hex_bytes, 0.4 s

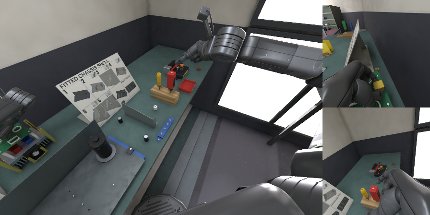R 88 248 522, -67 64 38, 49 0 87, 47, tips 15 4 125, 15 89 125, 6 44 74, -10 40 66, -21 39 60. L -707 480 303, -53 83 18, 42 7 90, 7, tips 15 -33 124, 15 -64 125, 7 -45 63, -10 -43 56, -22 -42 51. Base. Head -16 47. Camera 631, 0 73 68, 100 1 0

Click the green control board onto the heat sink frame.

7FD8017FA80080080082580080080080080080080080080080080080080080080080E7FF7E0879871818FFF800800800800800800800800800800800800800800800800800800800800
